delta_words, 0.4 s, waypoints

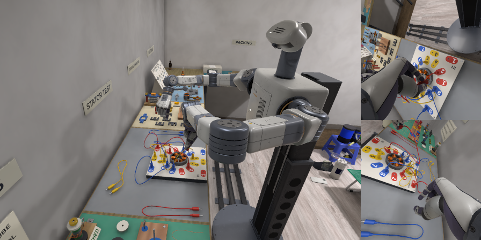R -68 587 1089, 1 100 0, -34 0 -94, 8, tips 15 30 125, 15 63 125, 6 43 74, -10 40 66, -21 39 59. L 53 575 787, -34 93 -14, -49 -31 -82, 0, tips 15 -37 124, 16 -58 125, 7 -45 63, -10 -42 56, -22 -42 51. Base. Camera 744, 2 48 88, 100 -3 0

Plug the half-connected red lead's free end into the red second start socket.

R down 1 tipaway 1 tipleft 1 close 1t500500499i500501500m500500500r500500500l501500500 L left 29 down 7 away 121 tipaway 11 ccw 8 tipleft 21t503483494i503517493m500500500r500499499l500500501 B500500500
